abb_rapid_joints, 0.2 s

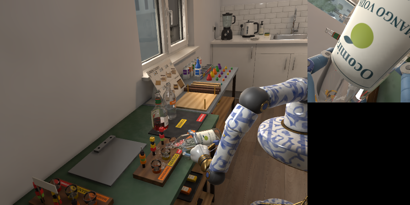R joints -59 75 -9 88 -74 87 -21, 515 180 82, 67 -75 1, -2 -3 -100, 76, tips 0 -52 148, 31 31 146, -33 28 148. Torso joints 535. Base. Camera 176 1066 707, 47 -79 -39, -87 -47 -9
MoveAbsJ [-58.6,75.4,-8.6,87.7,-73.7,87.0,-20.7], vmax, fine, tool0;
g_MoveTo 76.5;
Set_thumb [0.0,-51.6,148.0];
Set_index [31.1,30.7,146.1];
Set_middle [-33.3,27.9,148.0];
Set_torso [535.4];
Set_base [0.0,0.0,0.0];

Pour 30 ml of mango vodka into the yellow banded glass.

MoveAbsJ [-58.6,75.1,-8.5,88.0,-73.7,87.0,-21.1], vmax, fine, tool0;
g_MoveTo 61.6;
Set_thumb [0.0,-26.4,144.3];
Set_index [22.0,6.8,142.5];
Set_middle [-25.2,6.0,145.5];
